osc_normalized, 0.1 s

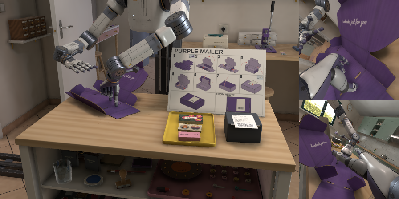R 512 -8 92, -14 54 -83, 17 84 52, 73, tips 93 60 88, 27 143 97, 4 154 102, -18 145 97, -40 123 85. L 499 196 17, 1 0 -100, 31 95 0, 43, tips 15 -8 124, 16 -90 125, 6 -43 73, -10 -41 64, -21 -39 59. Base. Camera 1350 1331 541, -65 -68 -34, -72 70 -1

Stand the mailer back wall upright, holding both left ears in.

[0.000, 0.000, 0.000, 0.000, 0.000, 0.000, -1.00, 0.001, -0.058, 0.011, 0.000, 0.000, 0.000, 0.000, 0.000, 0.000, 0.000, 0.000, 0.000, 0.000, 0.000, 0.000, 0.000, 0.000, 0.000, 0.000, 0.000, 0.000, -0.01, 0.000, 0.000, 0.000, 0.000, 0.000, 0.000, 0.000, 0.000, 0.000, 0.000, 0.000, 0.000, 0.000, 0.000, 0.000, 0.000, 0.000, 0.000]
